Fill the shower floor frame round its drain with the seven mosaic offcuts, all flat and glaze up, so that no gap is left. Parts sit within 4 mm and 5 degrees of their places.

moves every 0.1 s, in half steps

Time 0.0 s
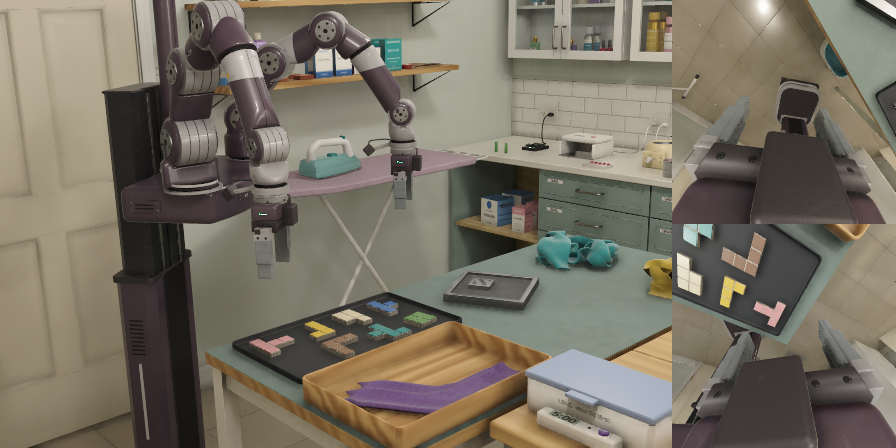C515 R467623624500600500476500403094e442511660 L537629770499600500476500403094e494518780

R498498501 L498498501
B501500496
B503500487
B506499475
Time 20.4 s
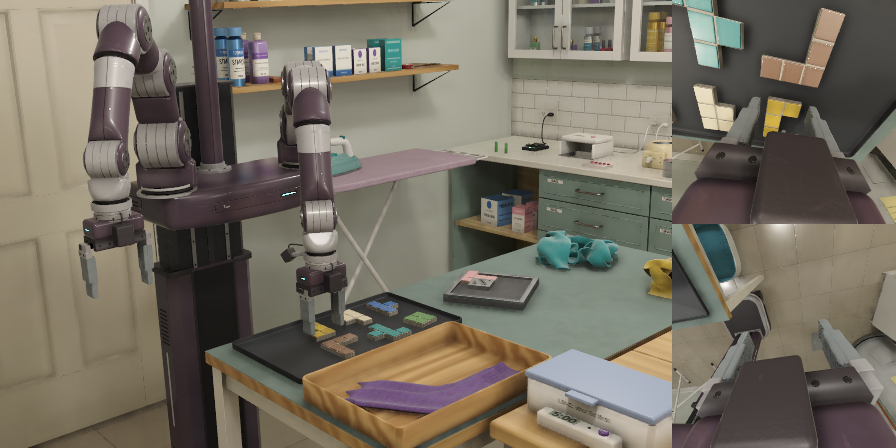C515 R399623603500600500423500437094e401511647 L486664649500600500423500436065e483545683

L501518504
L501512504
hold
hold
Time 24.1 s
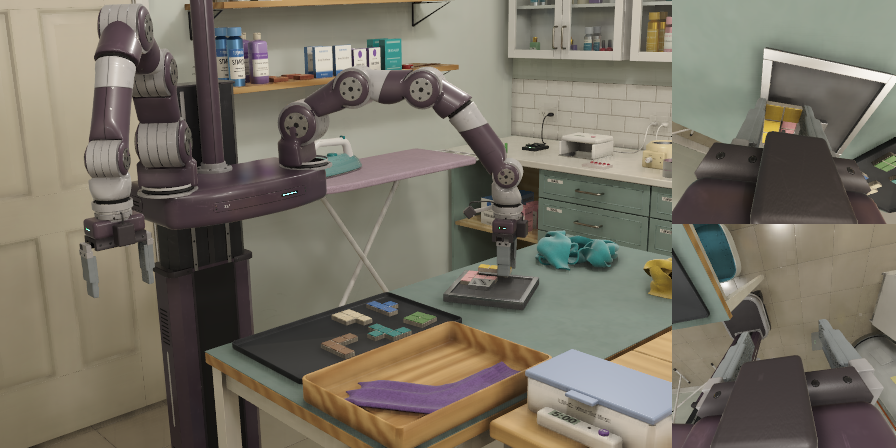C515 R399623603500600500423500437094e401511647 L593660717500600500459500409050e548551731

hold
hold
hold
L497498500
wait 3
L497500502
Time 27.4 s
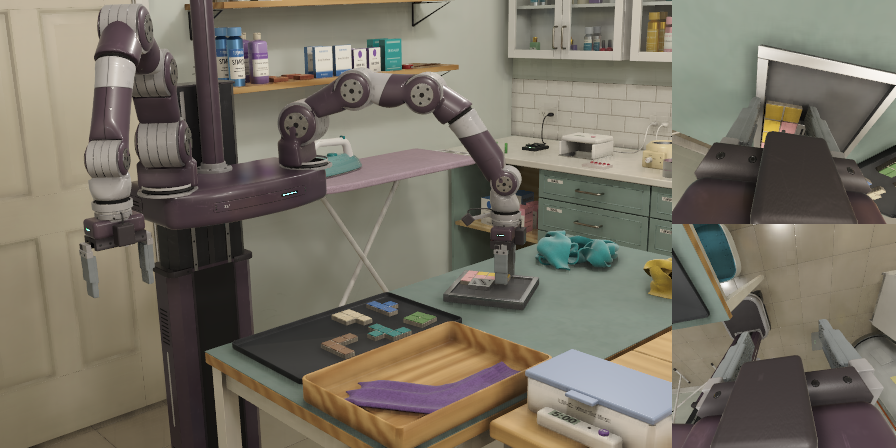C515 R399623603500600500423500437094e401511647 L592663716500600500459500409065e548554731

L491468494
L481460484499502498500
L466468471500506500500
L450486455500508500500
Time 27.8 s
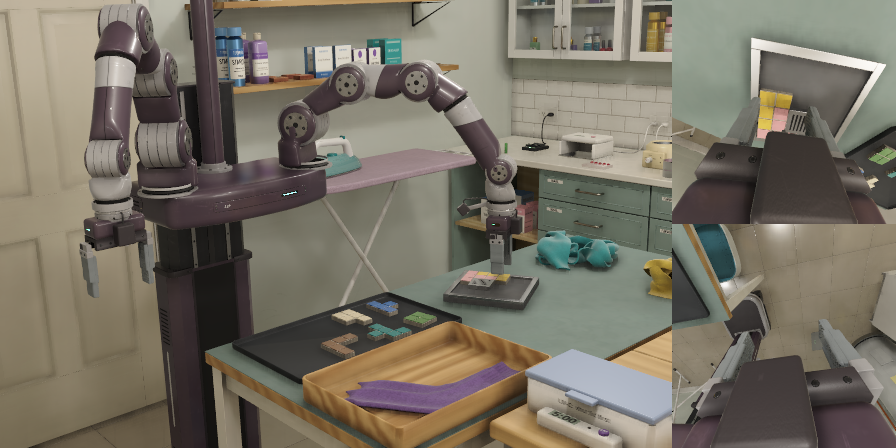C515 R399623603500600500423500437094e401511647 L588656713500600500457500410065e545546729

L433496440500510500500
L421498427498514501500
L414498424498516501500
L413498422498514501500
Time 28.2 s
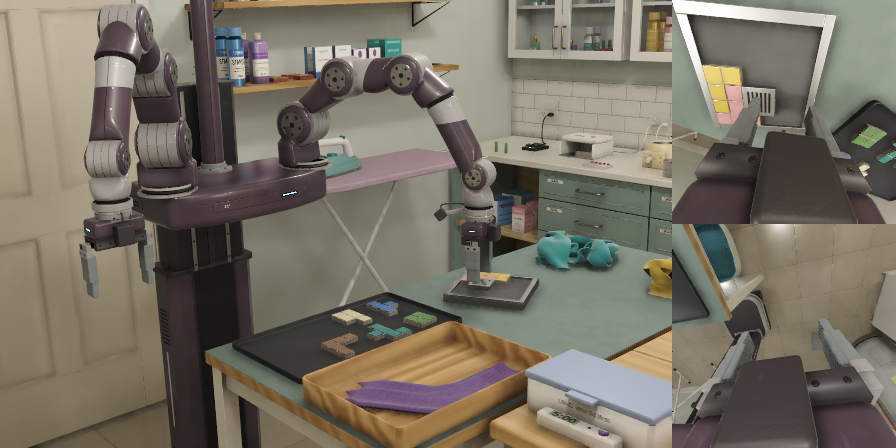C515 R399623603500600500423500437094e401511647 L571656698501600500449500414065e537541718

L413498422498514501500
L412500421500514503500
L413498420500514503500
L413498422498514501500
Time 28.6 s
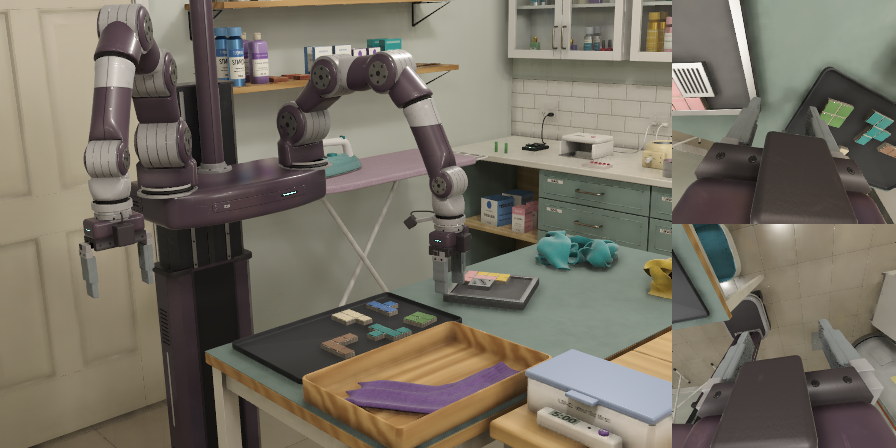C515 R399623603500600500423500437094e401511647 L552656680500600500440501420065e526539706

L422504431498514501500
L436514443498512501500
L454518457498508501500
L470518473498504501500
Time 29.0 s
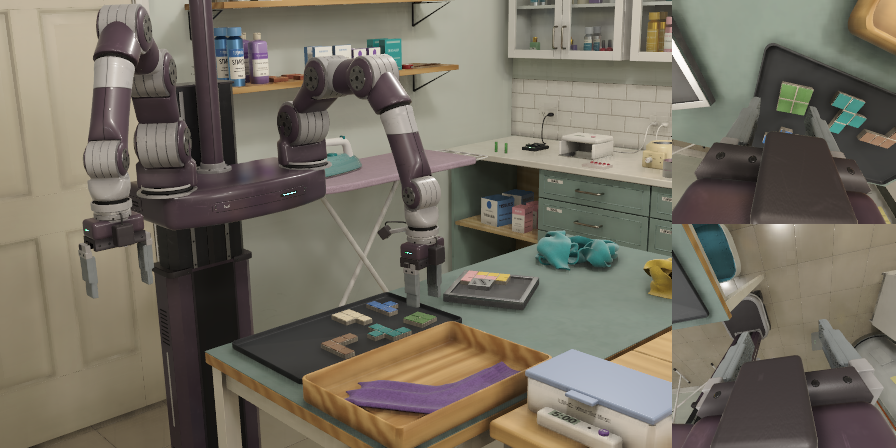C515 R399623603500600500423500437094e401511647 L538659667501600500433501425065e517542697

L485514486498504501500
hold
L498500501
hold
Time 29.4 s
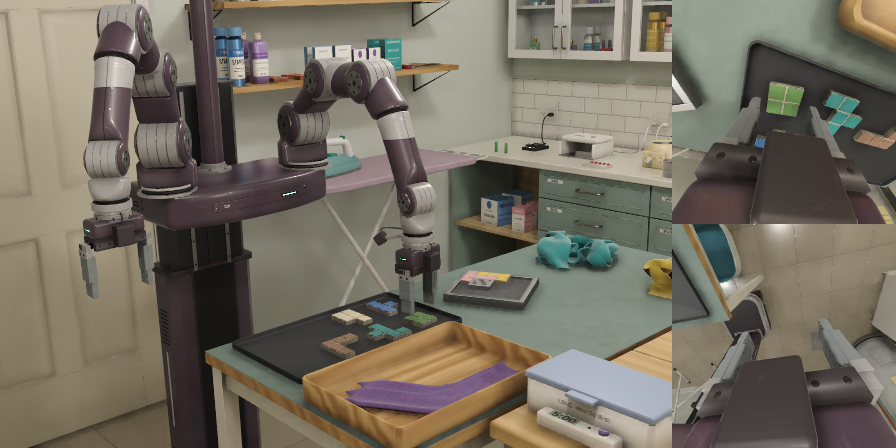C515 R399623603500600500423500437094e401511647 L536661665500600500432500427065e516543696

hold
L501502502
L503512500
L500520500
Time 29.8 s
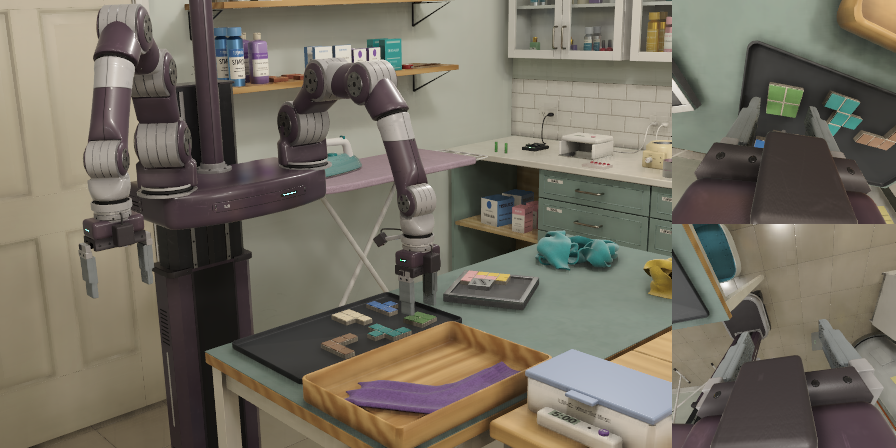C515 R399623603500600500423500437094e401511647 L536662665500600500432500427065e516545695

L498524501
L500520503
L500514503
L501506502
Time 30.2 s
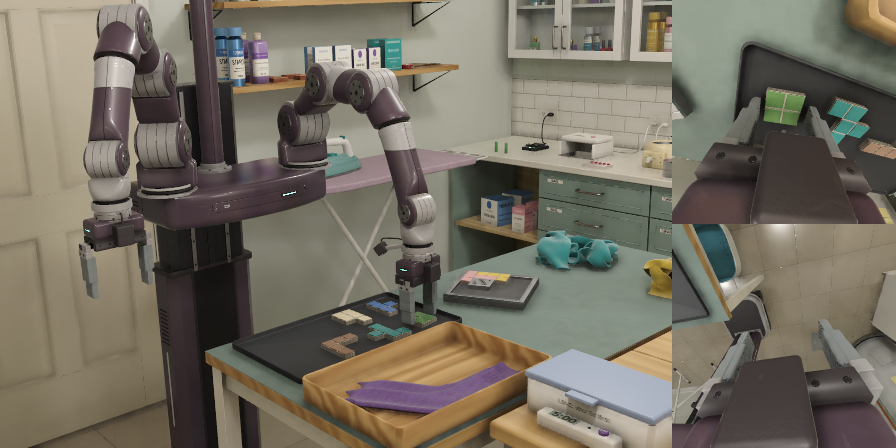C515 R399623603500600500423500437094e401511647 L536666665500600500432500427065e517548694

L501502502
hold
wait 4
L501498504
hold
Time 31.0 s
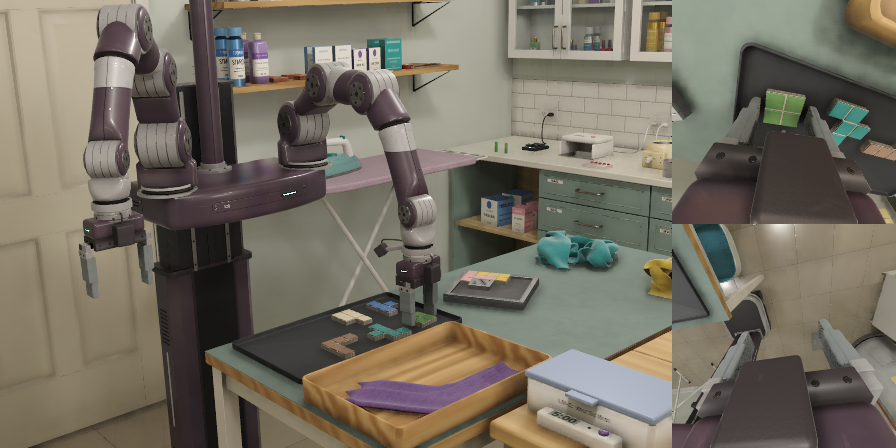C515 R399623603500600500423500437094e401511647 L536667665500600500432500427065e517549694

hold
L500498503500500500460
L500498503500500500460
L500498503500500500460
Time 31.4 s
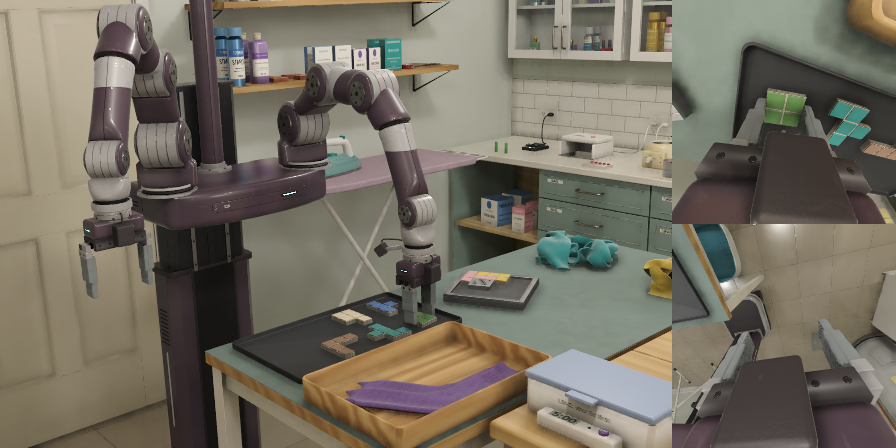C515 R399623603500600500423500437094e401511647 L536667665500600500432500427050e517549694

L501500502500500500490
L501498502500500500490
L500488503500500500490
L500472503
L506462508
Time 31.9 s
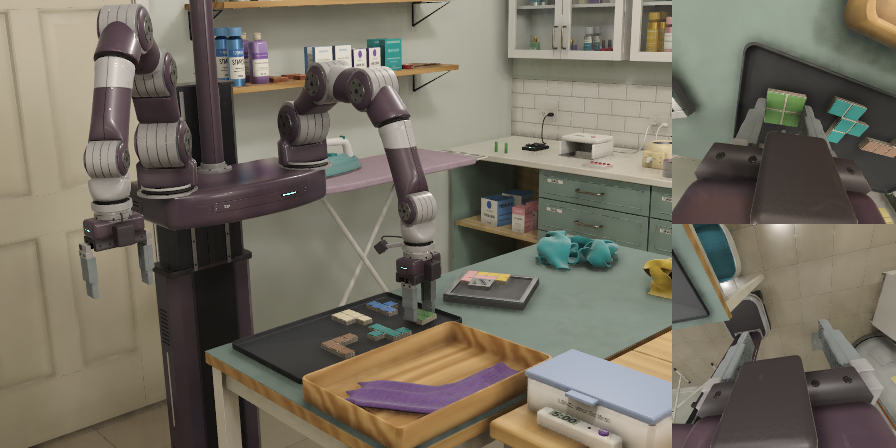C515 R399623603500600500423500437094e401511647 L536664665500600500432500427051e517546695

L520456517500498500500
L539460533500494500500
L559468546500490500500
L577482560500488500500
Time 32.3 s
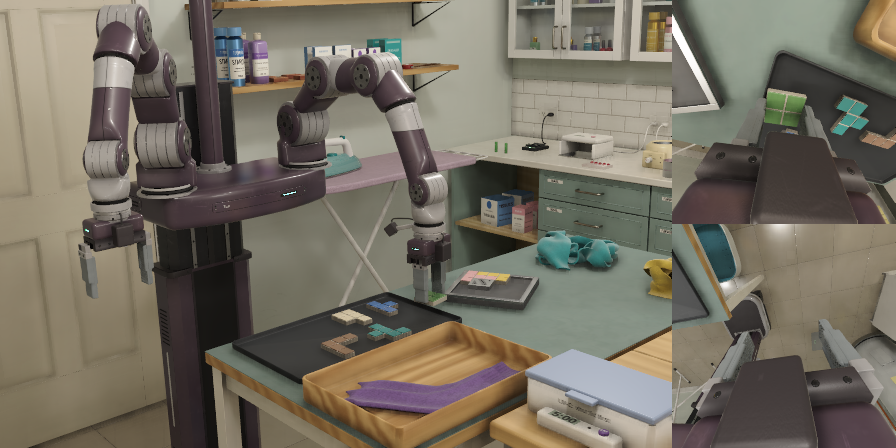C515 R399623603500600500423500437094e401511647 L544656671500600499435500424051e521540701

L591492572500486500500
L599498576502486499500
L600500578502486499500
L600498578502484499500
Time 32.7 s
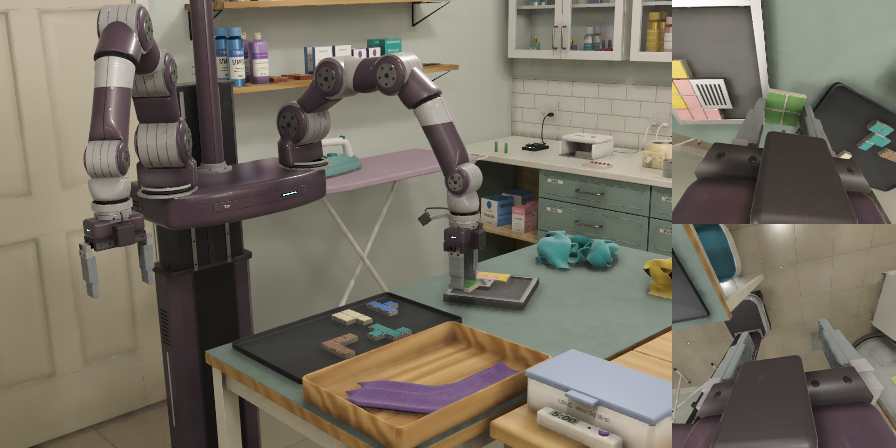C515 R399623603500600500423500437094e401511647 L565655687499600499443499418051e533542712

L597498578502484499500
L598498579502484499500
L599500576500486497500
L589506571500488497500
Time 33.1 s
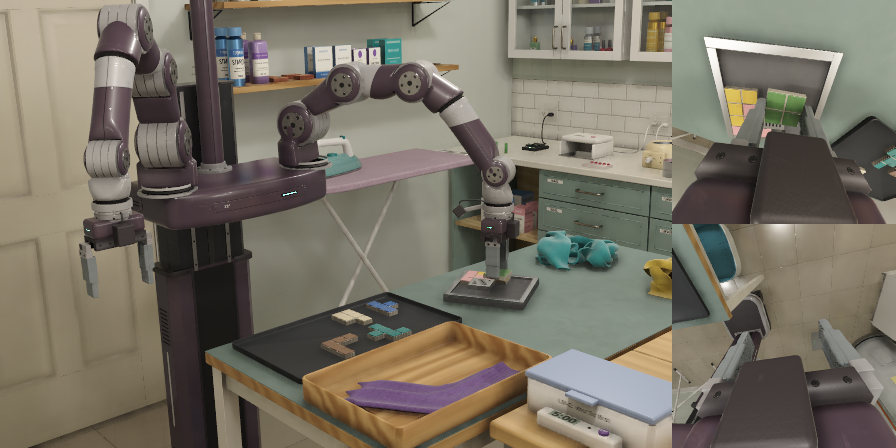C515 R399623603500600500423500437094e401511647 L587655703499600499453499412051e543548723

L573514558500488497500
L552518544500490497500
L533518528
L518512514502498499500
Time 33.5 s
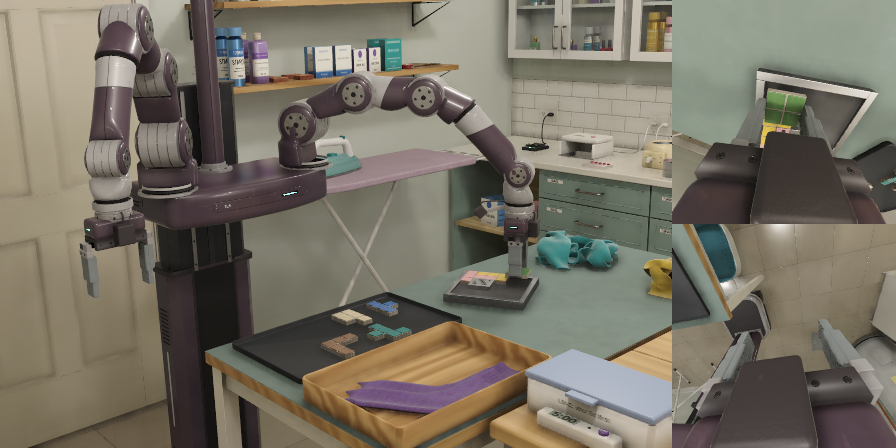C515 R399623603500600500423500437094e401511647 L599659712500600499459499409051e549556730

L506504505
hold
hold
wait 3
L497498500
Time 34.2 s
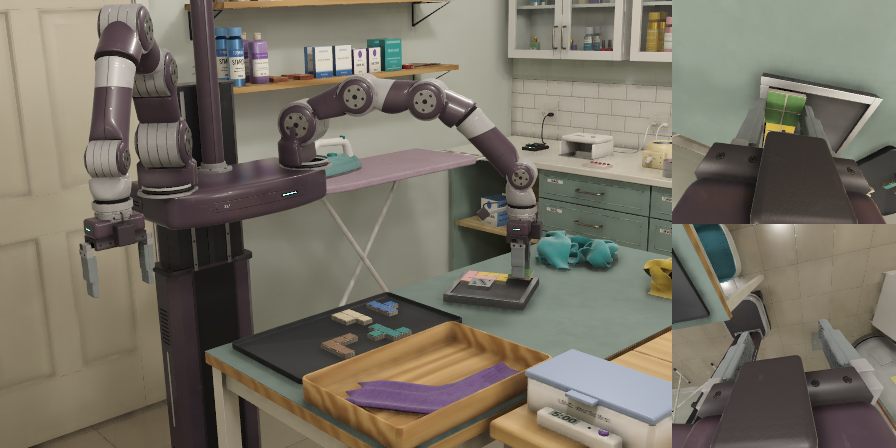C515 R399623603500600500423500437094e401511647 L600660713500600500459500409051e550558730

hold
hold
hold
L497500502
L496504501
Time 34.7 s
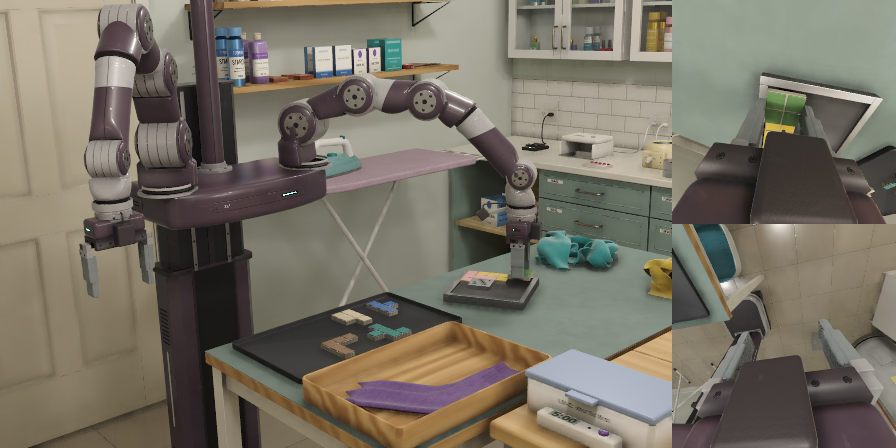C515 R399623603500600500423500437094e401511647 L600660713500600500459500409051e550558730

L497506500
L498506501
L497504502
L496502501
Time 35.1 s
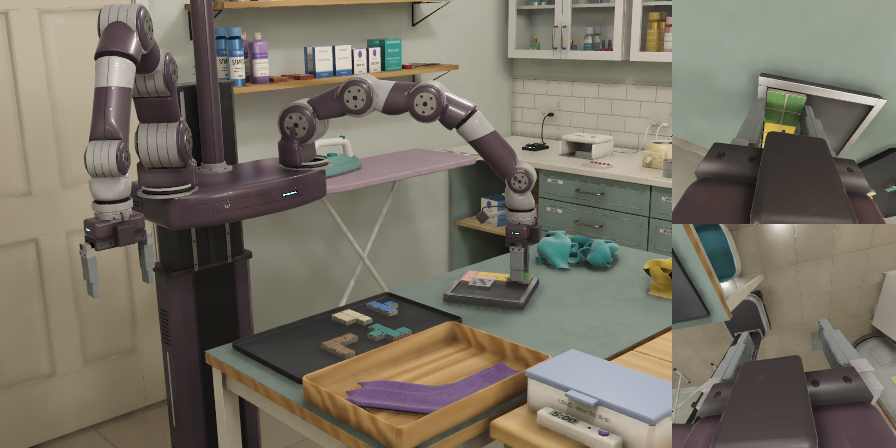C515 R399623603500600500423500437094e401511647 L600662713500600500459500409051e550559730

L496502501
L496504501
L498506501
L501504502
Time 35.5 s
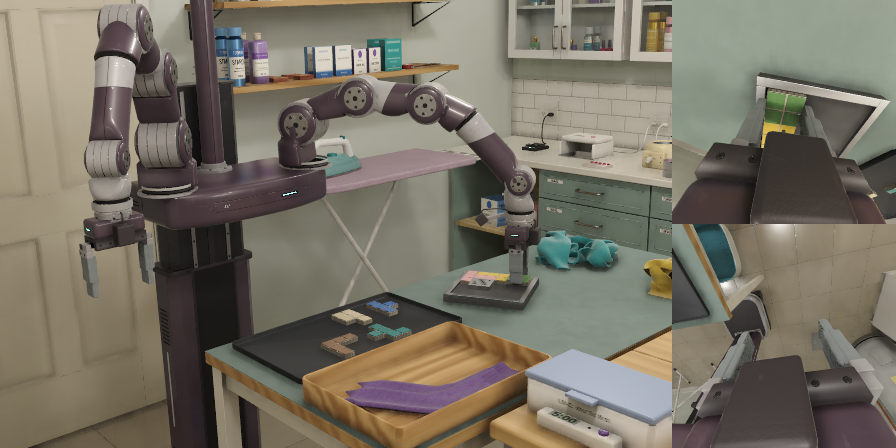C515 R399623603500600500423500437094e401511647 L599663713500600500459500409051e550560729

L501504502
L498506501
hold
L497498502
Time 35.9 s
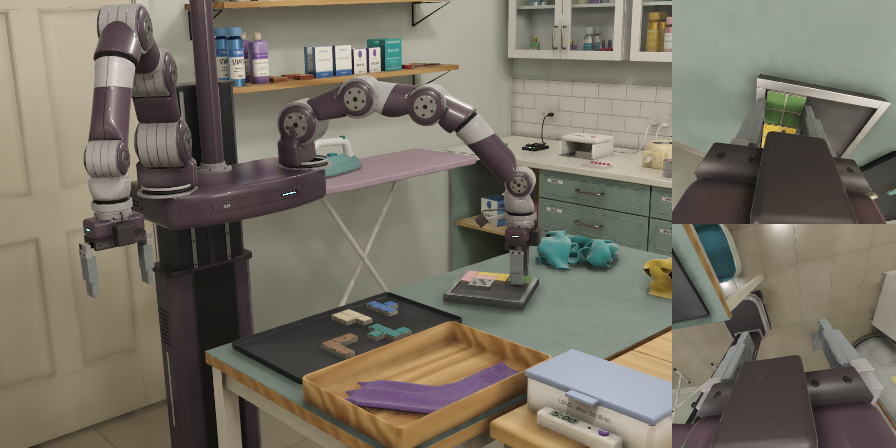C515 R399623603500600500423500437094e401511647 L600664713500600500459500409051e550561730

hold
hold
hold
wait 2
L498498501500500500514
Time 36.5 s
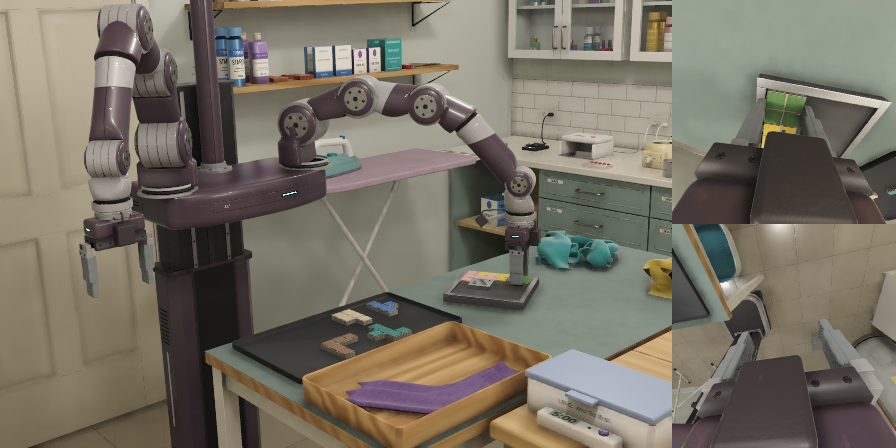C515 R399623603500600500423500437094e401511647 L599664713500600500459500409051e550560730

hold
hold
hold
L498490501
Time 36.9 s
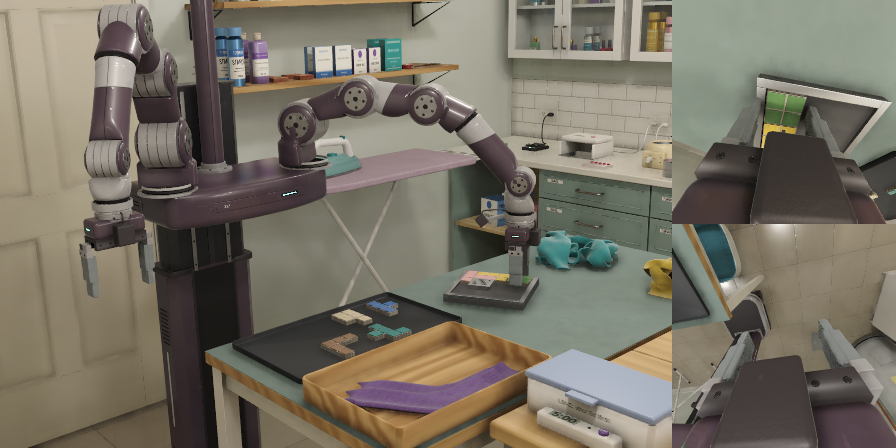C515 R399623603500600500423500437094e401511647 L599664713500600500459500409065e550561729

L498478501
L490468497
L477462492500502500500
L455468483500506500500
